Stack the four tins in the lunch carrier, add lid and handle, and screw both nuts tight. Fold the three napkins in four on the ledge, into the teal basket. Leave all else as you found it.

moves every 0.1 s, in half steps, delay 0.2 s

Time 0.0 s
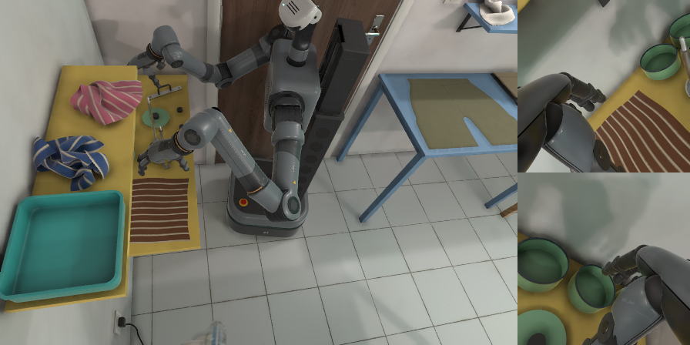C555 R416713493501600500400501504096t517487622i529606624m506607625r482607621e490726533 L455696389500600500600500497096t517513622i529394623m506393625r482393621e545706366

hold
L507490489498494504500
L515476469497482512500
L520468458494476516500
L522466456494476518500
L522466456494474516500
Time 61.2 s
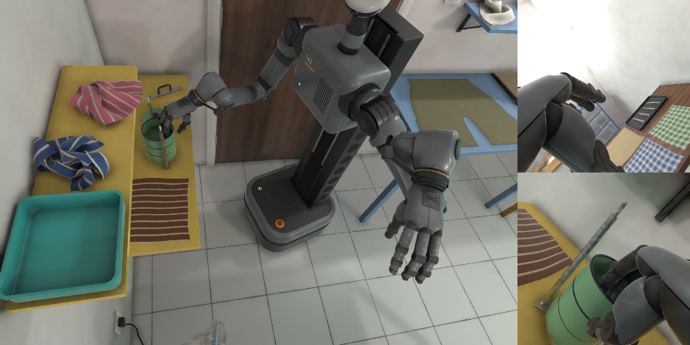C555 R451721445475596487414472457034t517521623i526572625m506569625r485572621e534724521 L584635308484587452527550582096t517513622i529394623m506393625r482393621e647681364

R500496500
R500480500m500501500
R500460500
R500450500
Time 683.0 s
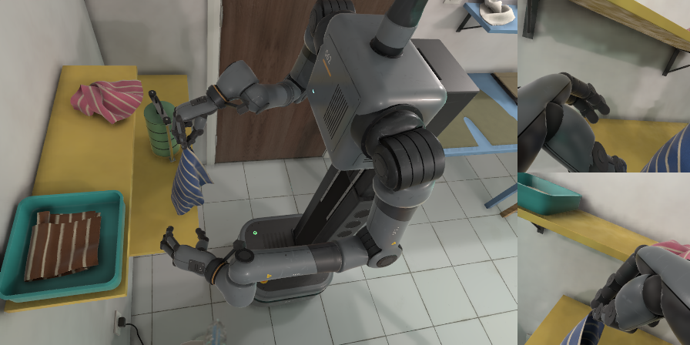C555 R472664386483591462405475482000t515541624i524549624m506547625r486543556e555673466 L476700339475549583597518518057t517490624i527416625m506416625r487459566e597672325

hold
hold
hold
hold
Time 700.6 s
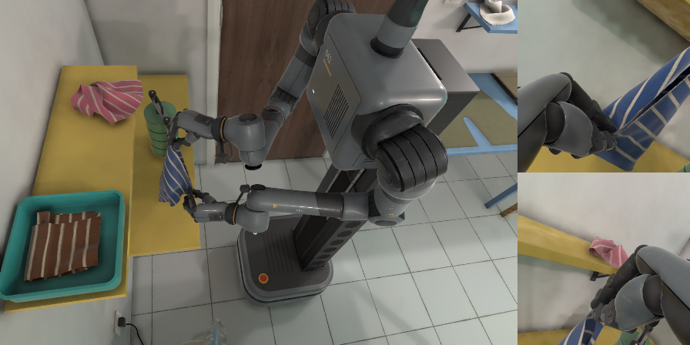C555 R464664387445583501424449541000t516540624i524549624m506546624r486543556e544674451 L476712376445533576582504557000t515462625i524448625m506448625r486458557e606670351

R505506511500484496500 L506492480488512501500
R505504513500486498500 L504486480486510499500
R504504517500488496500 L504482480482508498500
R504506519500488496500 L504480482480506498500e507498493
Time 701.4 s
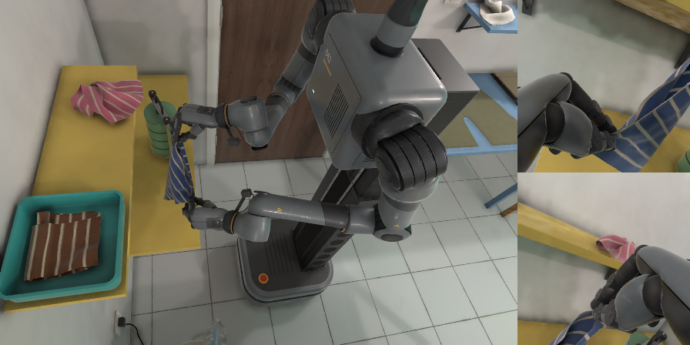C555 R466666393450586489415454524000t516541624i524549624m506546624r486543556e550672466 L478706367458554573590514542000t515461625i524449625m506448624r486458557e609670340

R504506517500488496500 L502480482480506500500e499500468
R504506517500488496500 L504478482480508500500e500498464
R506504517502486496500 L504478482480506498500e499498472
R507504515502488496500 L503478486480504498500e501498494
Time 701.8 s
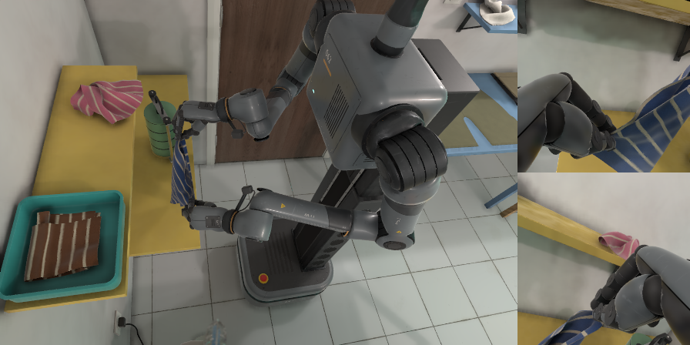C555 R467667396453587486412456517000t516541624i524549624m506546624r486543556e551671472 L479703363461563567591518536000t515461625i524449625m506448624r486458557e609670335

R505508515503490494500 L503478492478502500500e503500510
R504508517503490494500 L505476494478500500500e504500504
R504508517503490494500 L502474496478500500500e501500494
R505508515502490496500 L503476494478500500500e498500496
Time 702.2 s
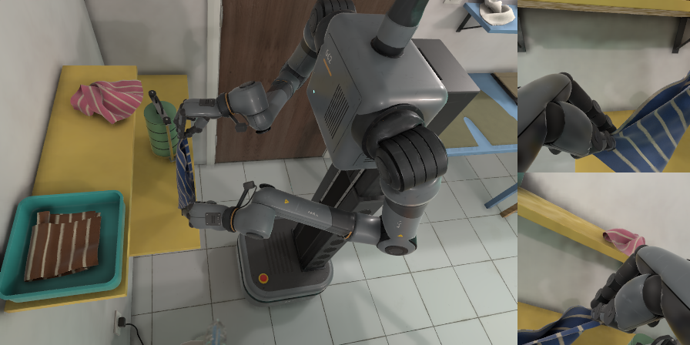C555 R469669399458589483409459508000t517540624i524549624m506546624r486543556e554668479 L480697360464574556593523529000t515461625i524449625m506448624r486458557e609669333

R505510515502490496500 L503476494478500500500
R505510515503490494500 L505476494478500500500
R504510517503490494500m500490493 L504476496478500500500
R504510517505490494500e501482530 L502478496480500500500e495500489
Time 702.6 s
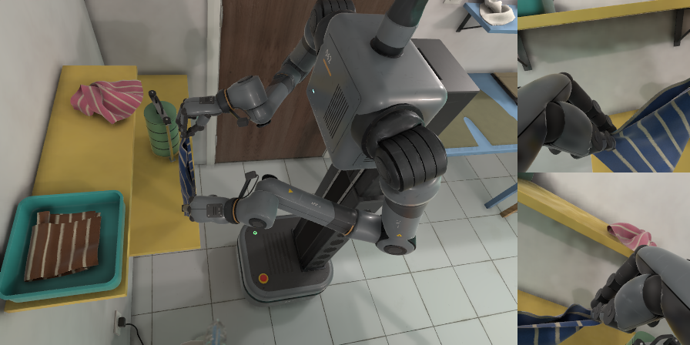C555 R470672402463591481407462500000t518540624i524549624m506544623r486543556e555665485 L481692359464583543593527526000t515461625i524449625m506448624r486458557e609669334

R505510515504490496500e501480530 L503476494480500500500e491500473
R505510513504492496500 L502476496480500498500e488502481
R507514513504492496500 L504474496480500498500
R507516515504492496500 L506470499480498498500
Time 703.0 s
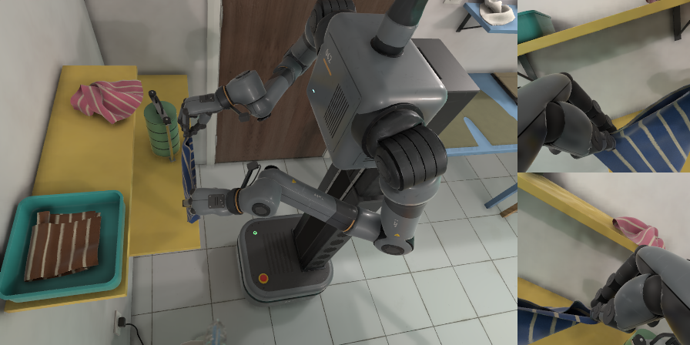C555 R471674404468592480406466492000t518540624i524549625m506543622r486543556e556661490 L481687358464588530593530521000t515461625i524449625m506448624r486458557e607670331

R506518517504492498500 L506470499480498496500
R504516517504492498500 L504472498482498496500
R505518515506492497500 L504474496484498496500
R511518513507496495500 L512488497491498493500
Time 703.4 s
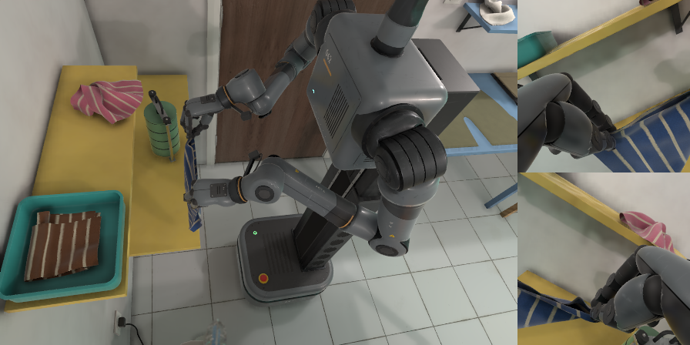C555 R473677406471593480406468486000t519540624i524550625m506542622r486543556e558658494 L483681358466592518593531518000t515461625i524449625m506448624r486458557e604671333

R519514512505500492500m500492495 L520502496495498491500
R523512512505500490500 L524510496499500490500m500514492
R523512512505500490500 L524510496501500490500
R513510509 L517506496
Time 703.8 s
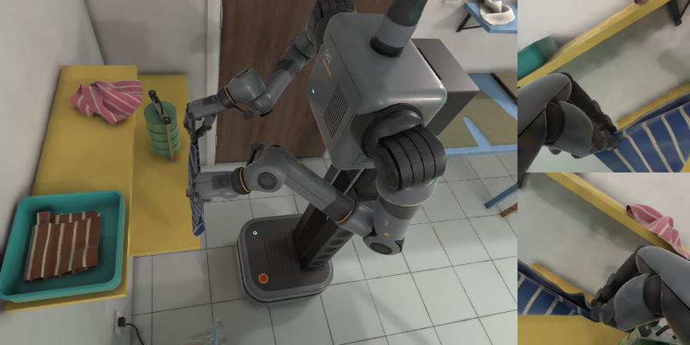C555 R476680408476595480405472483000t519540624i524550625m506542622r486543556e560657496 L485680359470595512594528518000t516461625i524449625m506449624r486458557e604671334

hold
hold
hold
hold
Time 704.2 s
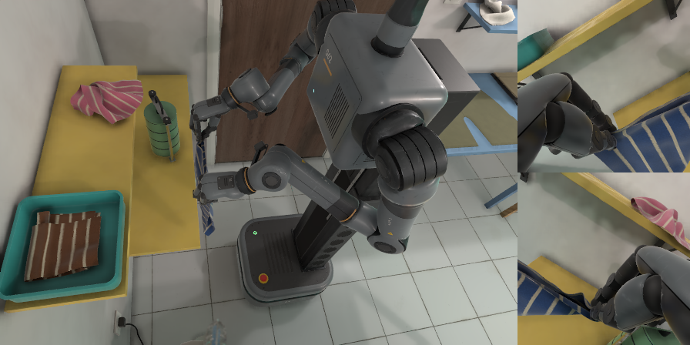C555 R479681408479596481405476483000t519540624i524550625m506542622r486543556e560657497 L488681359473596513595524518000t516461625i524449625m506449624r486458557e606671334

R499502508
hold
hold
hold
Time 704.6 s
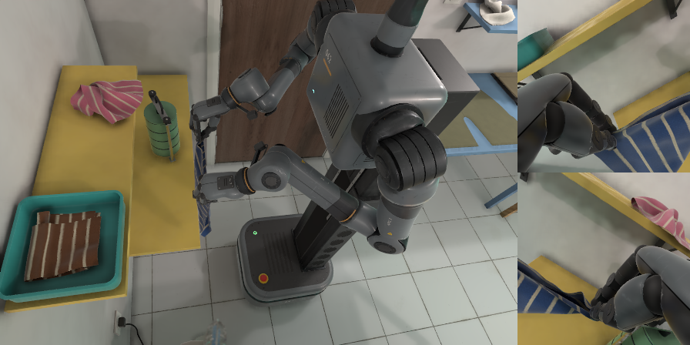C555 R479681408479596481405476482000t519540624i524550625m506541621r486543556e560656497 L488681359473596513595524518000t516461625i524449625m506449624r486458557e605671334

hold
hold
hold
hold
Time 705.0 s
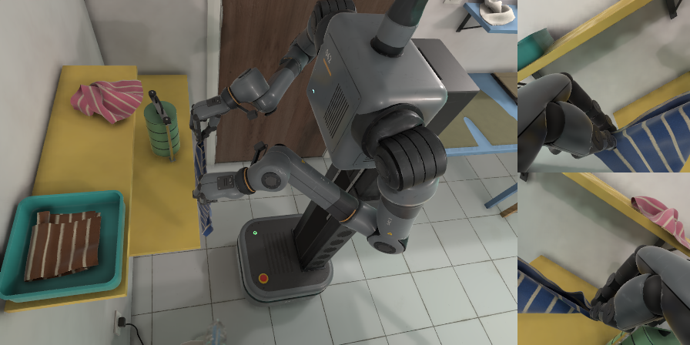C555 R479681408479596481405476483000t519540624i524550625m506541621r486543556e561656497 L488681359474596513595524518000t516461625i524449625m506449624r486458557e605671334

hold
hold
hold
hold
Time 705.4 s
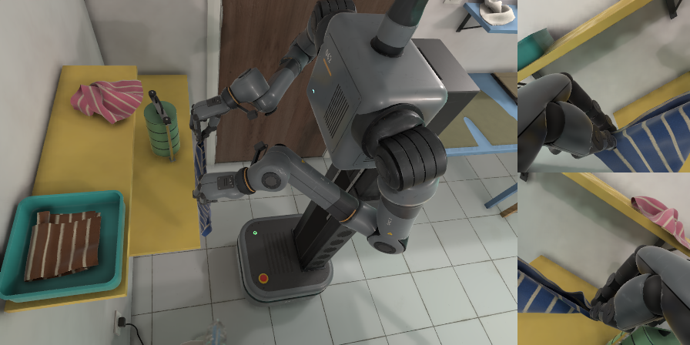C555 R479681408479596481405476483000t519540624i524550625m506541621r486543556e561656497 L488681359473596513595524518000t516461625i524449625m506449624r486458557e605671334

hold
R498502502 L500500498
R498502500 L498500500
R498502498 L498500502
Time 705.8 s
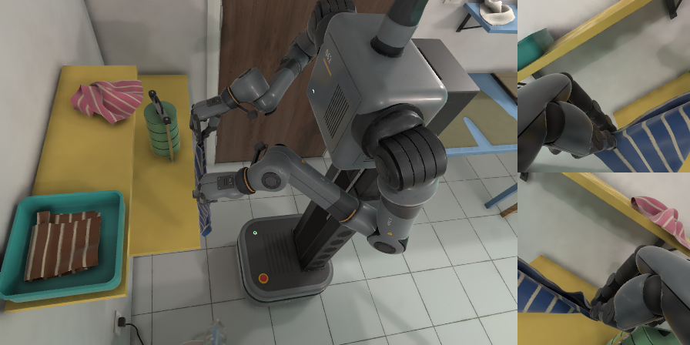C555 R479681408479596481405476483000t519540624i524550625m506541621r486543556e560657497 L488681359473596513595524518000t516461625i524449625m506449624r486458557e605671334

R500500496 L500500504
L500500504
hold
R500502500
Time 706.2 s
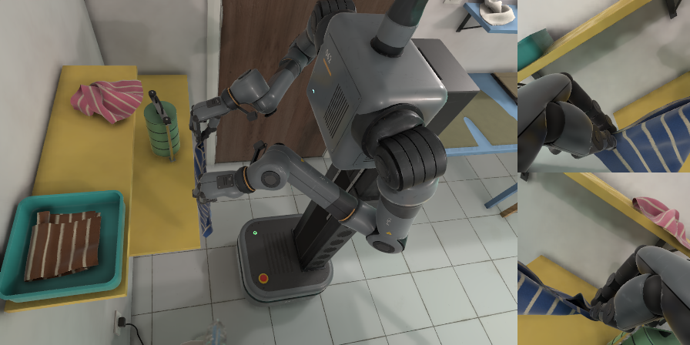C555 R479681407479596482405476483000t519540624i524550625m506541621r486543556e560657496 L488681360473596512595524518000t516461625i524449625m506449624r486458557e605671334

hold
hold
hold
hold
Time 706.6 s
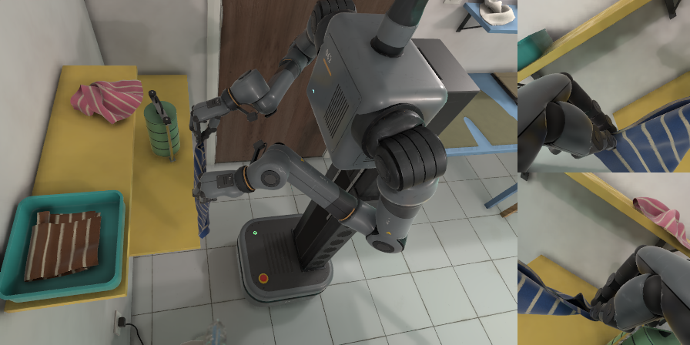C555 R479682407479596482405476483000t519540624i524550625m506541621r486543556e560657496 L488681360474596513595524518000t516461625i524449625m506449624r486458557e605671334

hold
hold
hold
hold
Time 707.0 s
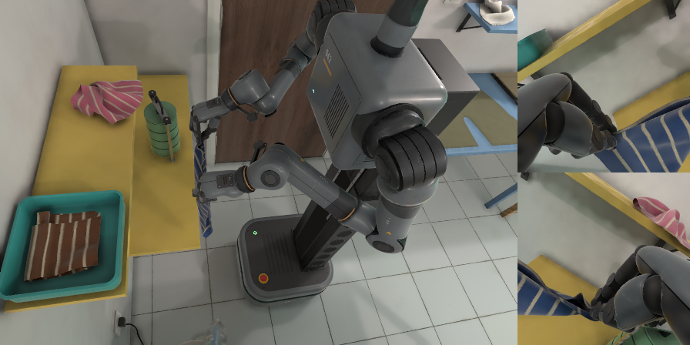C555 R479682407479596482405476483000t519540624i524550625m506541621r486543556e560657496 L488681360474596513595524518000t516461625i524449625m506449624r486458557e605671334

hold
hold
hold
hold
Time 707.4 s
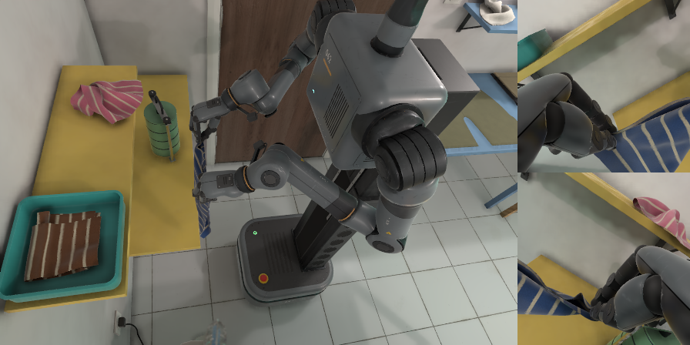C555 R479682407479596482405476483000t519540624i524550625m506541621r486543556e560657496 L488681360474596513595524518000t516461625i524449625m506449624r486458557e605671334

hold
hold
hold
hold
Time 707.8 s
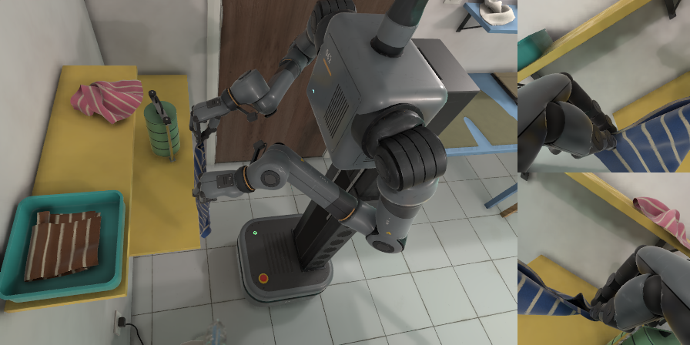C555 R479682407479596482405476483000t519540624i524550625m506541621r486543556e560657496 L488681360474596513595524518000t516461625i524449625m506449624r486458557e605671334

hold
hold
hold
hold
hold
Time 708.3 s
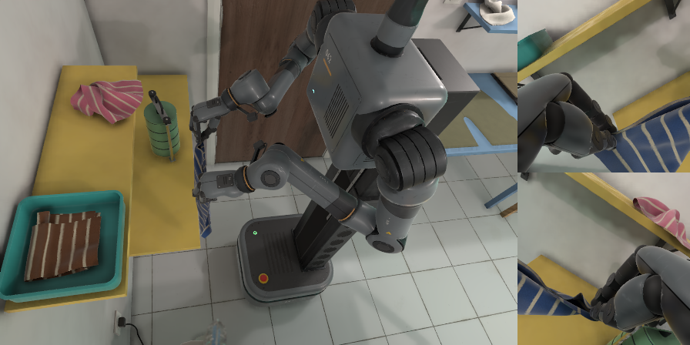C555 R479682407479596482405476483000t519540624i524550625m506541621r486543556e560657496 L488681360474596513595524518000t516461625i524449625m506449624r486458557e605671334

hold
hold
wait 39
R493492493500504502500 L496508496506500501500
R485482486498508502500 L491516491514500503500
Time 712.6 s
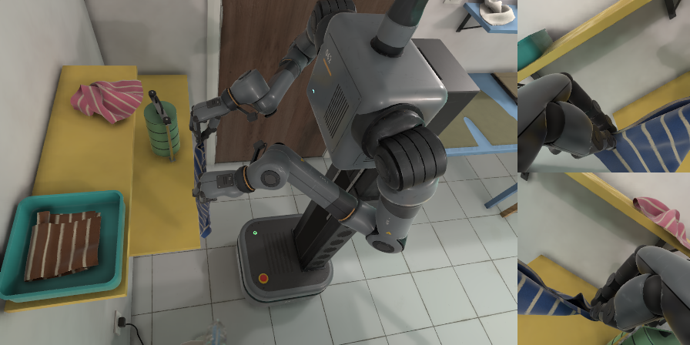C555 R479682407479596482405476483000t519540624i524550625m506541621r486543556e560657496 L488681360474596513595524518000t516461625i524449625m506449624r486458557e605671334

R482478480498510502500 L487522489516498504500
R480478480498510502500 L489522489516498504500
R482478482498510502500e471518473 L489520489518498504500
R482480482498510504500 L489520491518498504500
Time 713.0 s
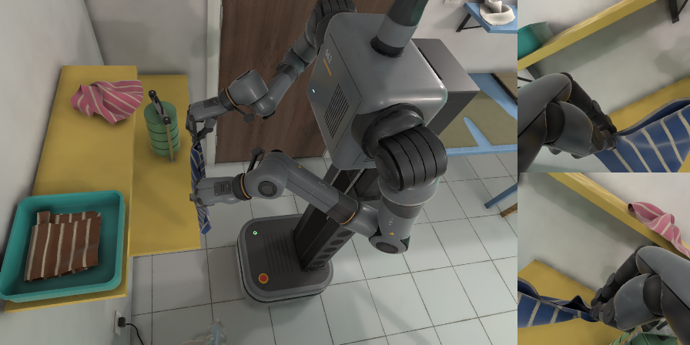C555 R475678404476596482404474489000t519540624i524550625m506541621r486543556e556662490 L486685358471593522595524521000t516461625i524449625m506449624r486458557e607670334

R482480482498510504500 L489520491516498504500
R482480482498510502500 L491520491516498504500
R486482481498510502500 L493520491518496504500
R488486481500510502500 L493520493520496504500
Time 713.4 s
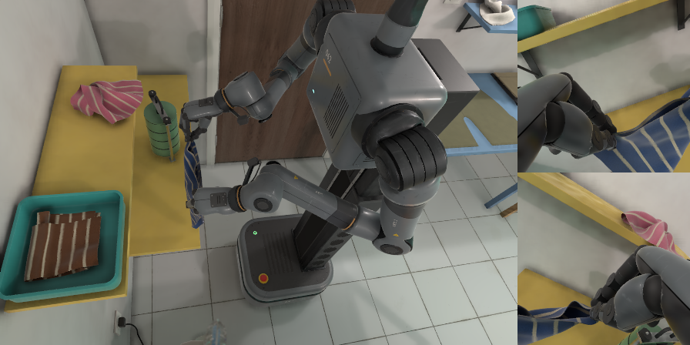C555 R471673400473595482404472497000t519540624i524550625m506541622r486543556e550665483 L483689357469589533594524525000t516461625i524449625m506449624r486458557e608670333

R488488481500510504500 L492518497520496504500
R488488481500510504500 L494518497520494504500
R488490481500510502500 L494518497520494502500
R488488479500510502500 L492518497520494502500
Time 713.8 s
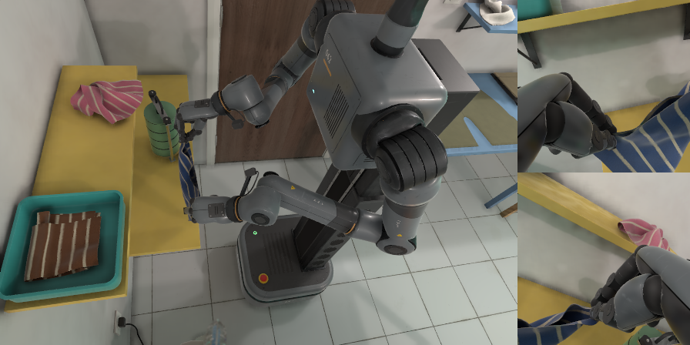C555 R469671396470594484405470504000t519540624i524550625m506541622r486543556e546668476 L482693356465582545592522532000t516461625i524449625m506449624r486458557e610669333

R488488479500510502500 L492520497520496502500
R488488479498508502500 L494520497520496502500
R490488481498510504500 L494520497518494502500
R490488481500510504500 L494520497518494504500
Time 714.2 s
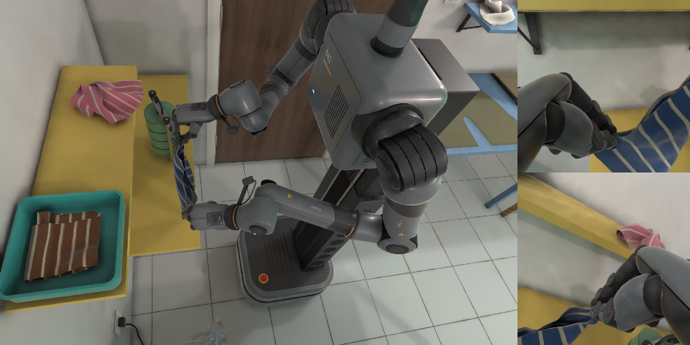C555 R466668392468594486405469511000t519540624i524550625m506541622r486543556e542670468 L480697356462574555591518538000t516461625i524449625m506449624r486458557e610669333

R490488481500510502500 L494520497520496504500
R488488479500510502500e475500469 L492518497520496502500
R488492481500510502500 L492516503520492502500
R489496485502510502500 L493516511518490504500
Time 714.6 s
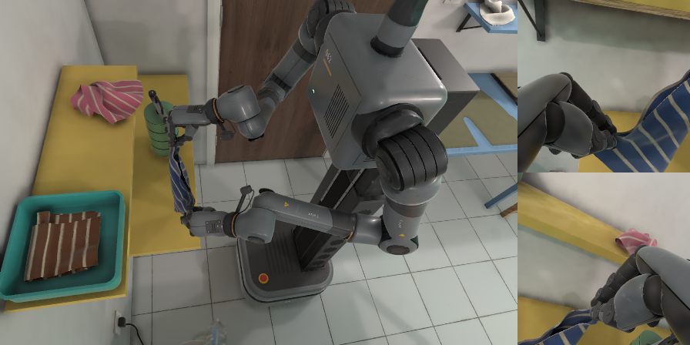C555 R464666388466593487407468518000t519540624i524550625m506541622r486543556e539671463 L479700356459566563589515543000t516461625i524449625m506449624r486458557e610669332

R491496487502510502500 L496514518518490506500
R493496487500510502500 L496514520518490506500
R491496485500510502500 L494514518518490504500
R491498485502510500500 L494516516518492504500
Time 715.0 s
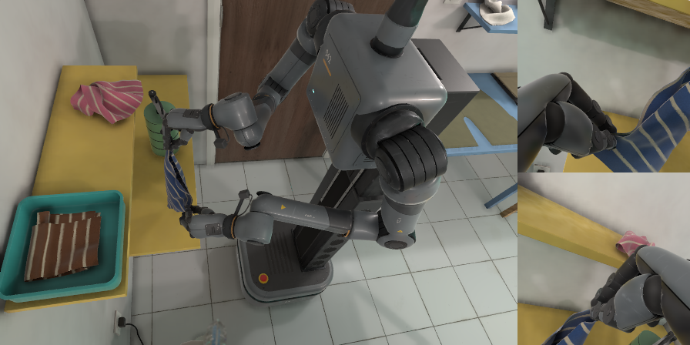C555 R462665384463592491409466525000t519540624i524550625m506541621r486543556e534670455 L477703359451554568585511552000t516461625i524449625m506449624r486458557e609669338

R489496485502510502500 L494516516520492504500
R489496485502512502500 L492514515520490504500
R491496487500512502500 L492514515518490504500
R491496487500510500500 L494514516518490506500
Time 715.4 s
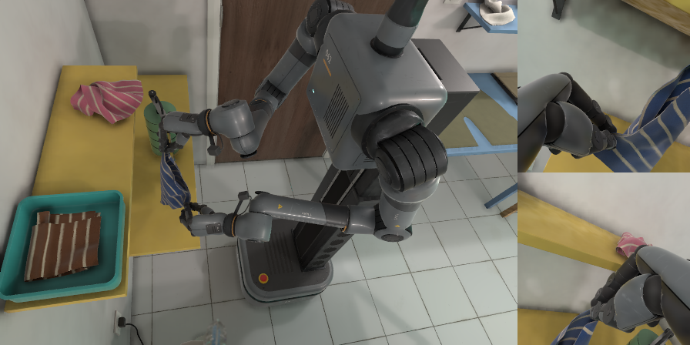C555 R460664381461592495412465532000t519540624i524550625m506541621r486543556e532670449 L475706363445542572581506558000t516461625i524449625m506449624r486458557e608670343

R491498487502510500500 L494514518518490506500
R491496487502510502500 L494514516516490504500
R495498491 L497508510510494501500
L500504504504498500500
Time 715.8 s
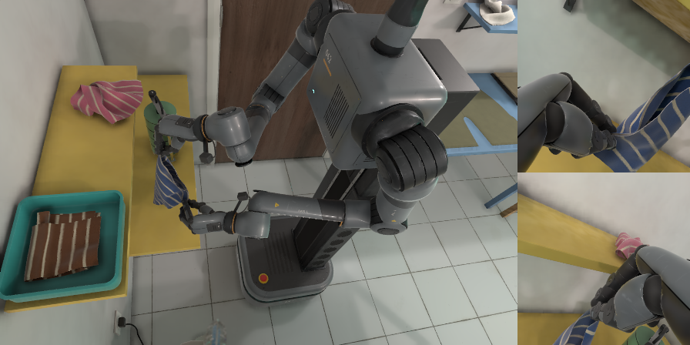C555 R458664378461592499415464538000t519540624i524550625m506541621r486543556e530669443 L473709366438531572576501565000t516461625i524449625m506449624r486458557e607670347

hold
hold
hold
hold
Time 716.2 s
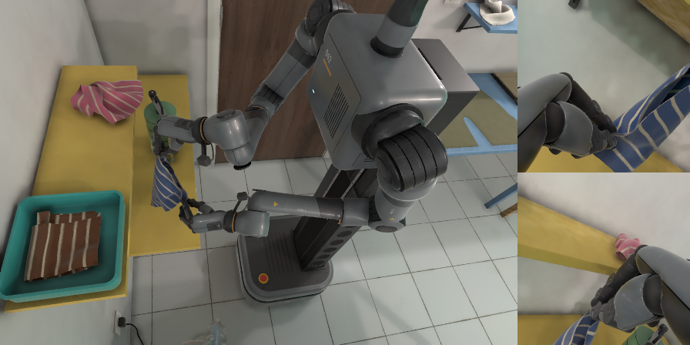C555 R458663378460592499415464539000t519540624i524550625m506541621r486543556e529669443 L473709367438530572576500565000t516461625i524449625m506449624r486458557e606670348

hold
hold
Lt504471487i499513494m500509494r500500501
Lt501493496i500496500m500493499r500501504
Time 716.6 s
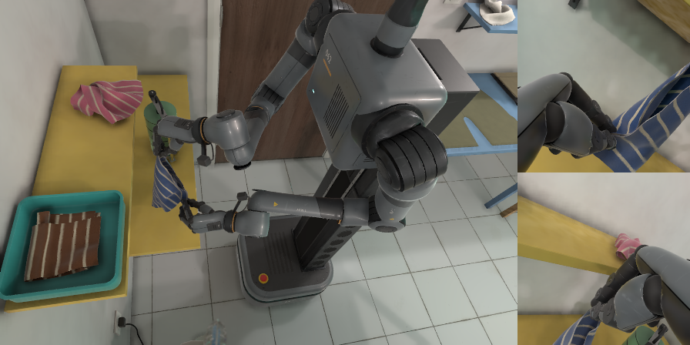C555 R457664378460592499415464539000t519540624i524551625m506541621r486543556e529669443 L473709367438530572576500565000t516461625i524449625m506449624r486458557e606670348

Lt500517499i502481501m500482500r500502508
Lt501522500i502475499m500479500r500500507
Lt500527500i502478499m500481501r500501506
Lt500514500i501488499m500488501
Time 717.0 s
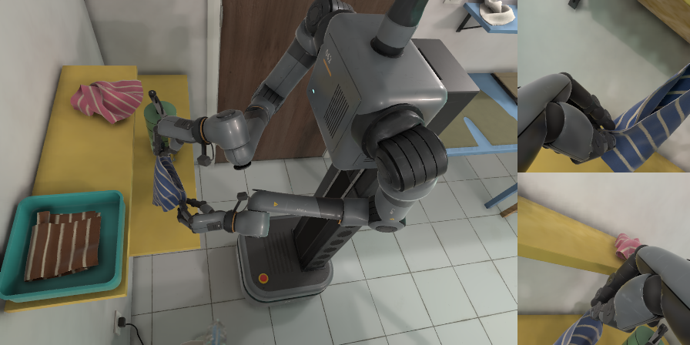C555 R457663378460592499415464539000t519540624i524551625m506540620r486543556e529669443 L473709367438530572576500565011t517466623i525438626m506438624r487459563e606670348

Li500496500
hold
hold
hold
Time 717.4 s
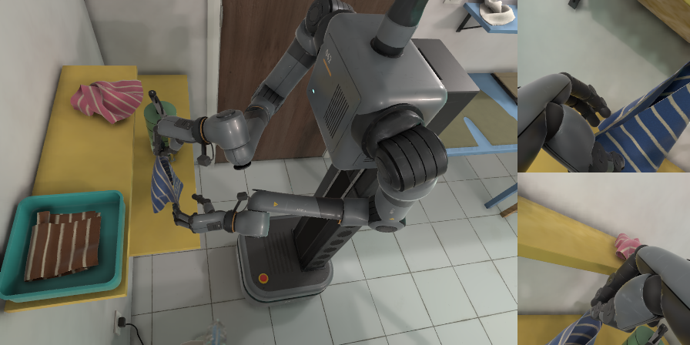C555 R457663378460592499415464539000t518541624i524551625m506540620r486543556e529669443 L473709367438530572576500565047t517485624i526421625m506422625r487460567e606670348

hold
hold
hold
hold
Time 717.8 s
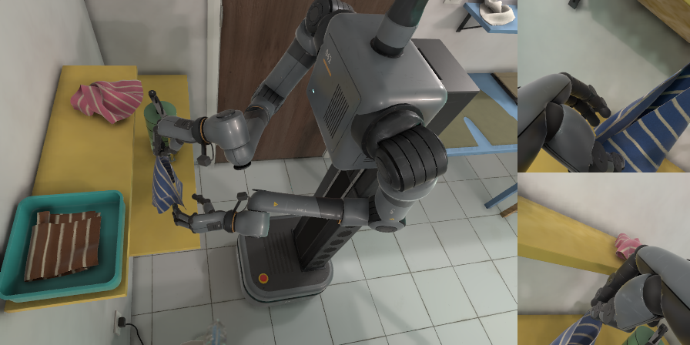C555 R457663378460592499415464539000t518541624i524551625m506539620r486543556e529669443 L473709367438530572576500565047t517485624i526421625m506422625r487460567e606670348

L504498496
L509494489
L514492483
L516492481
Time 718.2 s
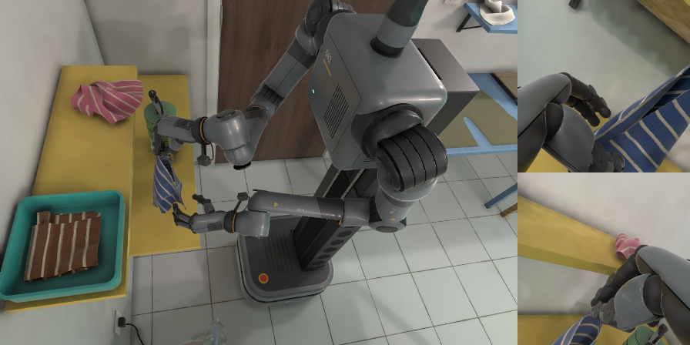C555 R457664378460592499415464539000t518541624i524551625m506539620r486543556e529669443 L474709366438530572576500565047t517485624i526421625m506422625r487460567e607670347

L516494483
L514494483
L512492483
L514492483
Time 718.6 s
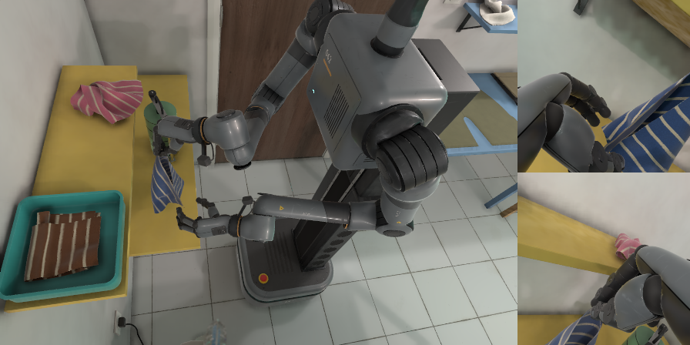C555 R457663378460592499415464539000t518541624i524551625m506539620r486543556e529669443 L478707362438530572576500565047t517485624i526421625m506422625r487460567e611669344

L514494483
L514492483
L511494487
hold
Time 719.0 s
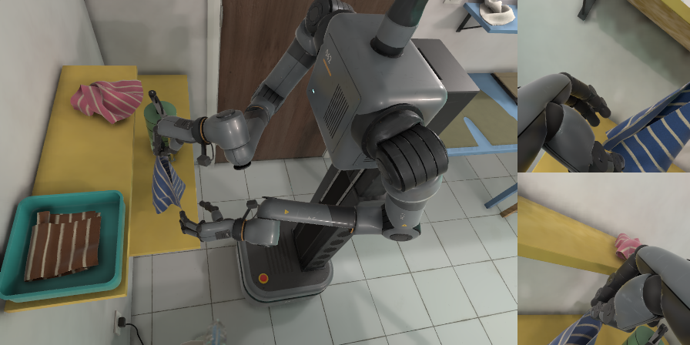C555 R457663378460592499415464539000t518541624i524551625m506539620r486543556e529669443 L480706358438530572576500565047t517485624i526421625m506422625r487460567e614667340

hold
hold
hold
hold
